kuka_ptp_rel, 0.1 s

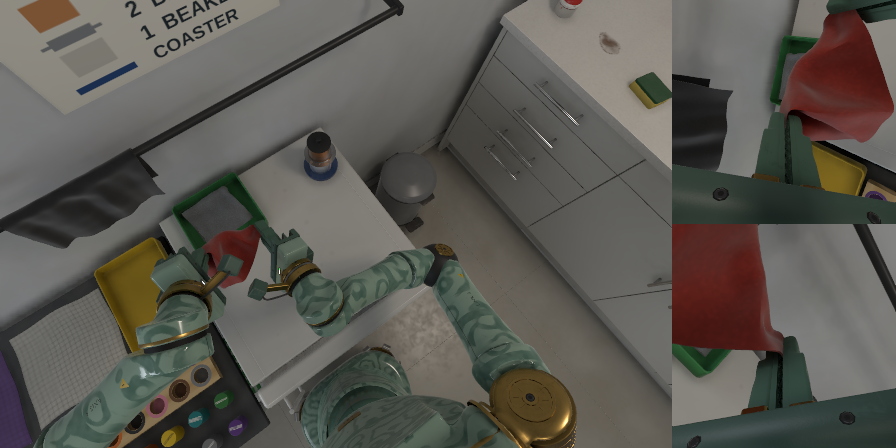R joints 57 21 -56 123 31 -111 25, 554 -73 1137, 95 6 -29, 30 -37 88, 2. L joints 99 26 -72 107 93 -106 16, 549 42 1194, 65 -21 -73, -75 0 -66, 2. Torso joints 354. Base. Camera 307 -72 1795, 25 -18 -95, -58 -82 0

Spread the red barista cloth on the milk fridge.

R: PTP_REL {A1 1.51, A2 -0.52, A3 0.66, A4 -0.28, A5 3.81, A6 -3.14, A7 -1.80}
R: GRIP(0.4)
L: PTP_REL {A1 -0.10, A2 0.08, A3 -0.01, A4 0.08, A5 -0.09, A6 0.06, A7 -0.03}
L: GRIP(4.0)
